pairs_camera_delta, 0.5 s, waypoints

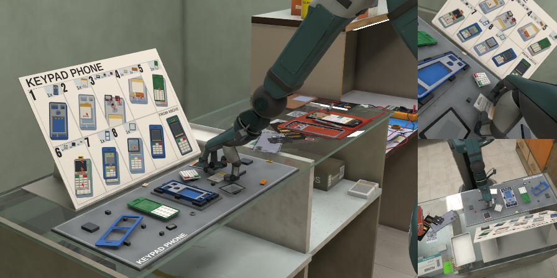R 25 95 1323, -4 96 28, -76 -22 62, 17, tips 17 24 107, 17 69 108, 6 44 68. Camera 534, -1 -94 -33

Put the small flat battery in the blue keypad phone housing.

position x=+27 y=-19 z=-1 rotation rx=+0.2 ry=+0.5 rz=-0.1 grip=-15 thumb thumb_x=+0 thumb_y=+3 thumb_z=-1 index index_x=+1 index_y=-3 index_z=-1 middle middle_x=+0 middle_y=+1 middle_z=-4
